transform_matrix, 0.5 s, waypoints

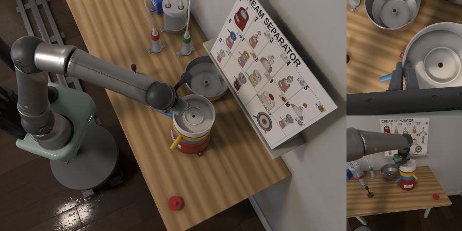R 540 194 1032, 15 37 -92, 92 -40 0, 4. Base. Camera 647 -172 1934, -11 33 -94, 95 31 -1
matrix: 0.367 0.917 0.154 0.540 0.842 -0.398 0.365 0.194 0.396 -0.005 -0.918 1.032; gripper: 0.004
base: 0.000 0.000 0.000

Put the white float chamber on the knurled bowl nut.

matrix: 0.366 0.917 0.155 0.540 0.842 -0.398 0.364 0.193 0.396 -0.003 -0.918 1.019; gripper: 0.000
